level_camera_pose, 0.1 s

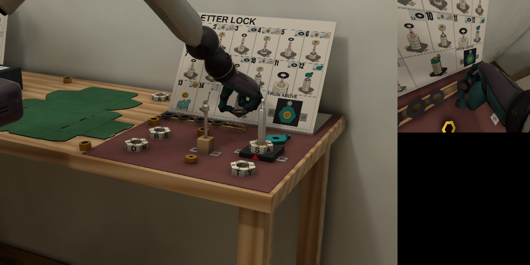R 105 413 1373, -6 95 30, 98 0 19, 20, tips 17 22 107, 17 69 109, 6 45 63, -10 42 56, -22 42 51. Base. Camera 465, 0 32 95, 100 -1 0
R526603593494595530598500519020t500500500i500500500m500500500r500500500l500500500 B500500500

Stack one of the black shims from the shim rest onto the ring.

R529590581490595529595500530005t500503498i501494498m500500501l501500500
